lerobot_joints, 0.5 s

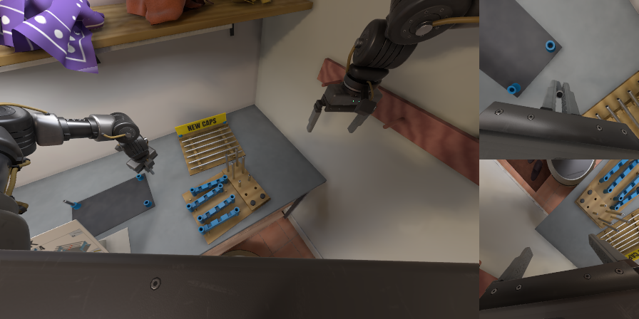R joints 130 34 -119 115 -71 26 167, 495 -254 440, 0 0 -100, 0 100 0, 110. L joints 85 45 -121 90 -60 -18 18, 537 441 121, 11 23 -97, 89 -46 0, 11. Torso joints 888. Base. Head 1 54. Camera 143 2 775, 57 1 -82, 2 -100 0
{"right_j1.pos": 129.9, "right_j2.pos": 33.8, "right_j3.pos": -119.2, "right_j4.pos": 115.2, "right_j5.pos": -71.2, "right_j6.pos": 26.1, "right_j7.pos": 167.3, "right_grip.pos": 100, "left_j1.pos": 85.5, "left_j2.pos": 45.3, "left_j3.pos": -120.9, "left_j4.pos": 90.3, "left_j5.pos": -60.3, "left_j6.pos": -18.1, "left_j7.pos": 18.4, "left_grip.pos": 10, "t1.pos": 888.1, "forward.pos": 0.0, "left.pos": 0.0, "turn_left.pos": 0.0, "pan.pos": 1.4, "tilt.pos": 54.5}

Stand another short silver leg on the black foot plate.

{"right_j1.pos": 129.9, "right_j2.pos": 33.9, "right_j3.pos": -119.2, "right_j4.pos": 115.2, "right_j5.pos": -71.2, "right_j6.pos": 26.1, "right_j7.pos": 167.3, "right_grip.pos": 100, "left_j1.pos": 82.9, "left_j2.pos": 48.6, "left_j3.pos": -120.4, "left_j4.pos": 79.3, "left_j5.pos": -57.5, "left_j6.pos": -13.4, "left_j7.pos": 15.4, "left_grip.pos": 0, "t1.pos": 888.1, "forward.pos": 0.0, "left.pos": 0.0, "turn_left.pos": 0.0, "pan.pos": 1.4, "tilt.pos": 54.5}
